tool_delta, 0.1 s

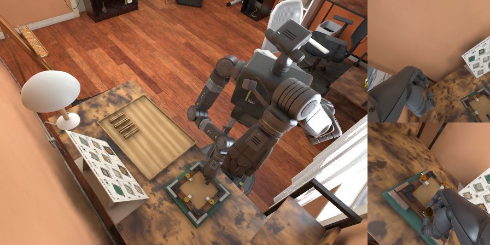R 233 1090 446, 0 100 0, -57 0 -82, 17, tips 17 24 106, 17 69 108, 6 43 70, -10 41 60, -22 40 55. L 177 524 258, 0 100 0, 75 0 66, 6, tips 17 -32 106, 18 -62 108, 6 -43 74, -10 -41 66, -22 -39 59. Base. Camera 1145, 7 81 59, 100 -8 0

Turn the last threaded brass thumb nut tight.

R500501499500500444501t500500500i500500500m500501503r500499504l501499504 L501500500500500500499t500500501i500500500m500500500r500500500l500500500 B500500500
